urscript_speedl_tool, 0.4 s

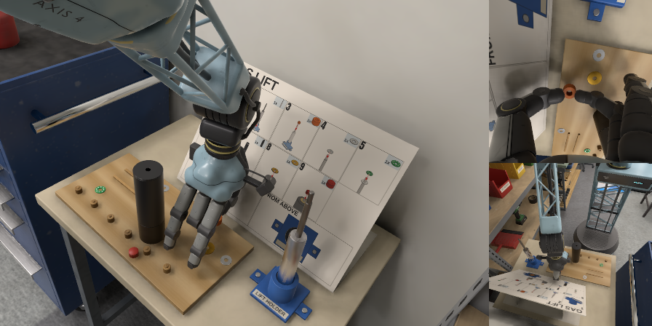R 8 588 515, 0 100 1, -56 1 -83, 16, tips 0 -22 158, 30 103 173, 0 17 160, -30 98 175. Camera 1393, 7 65 76, 99 -11 0

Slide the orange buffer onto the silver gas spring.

speedl(in_tool([0.073, 0.013, -0.139, 0.04, -0.05, 0.67]), a=5)
rq_move(253)
set_thumb([0.000, 0.000, 0.000])
set_index([0.000, -0.012, 0.004])
set_middle([0.000, 0.000, 0.000])
set_ring([0.000, -0.007, 0.003])
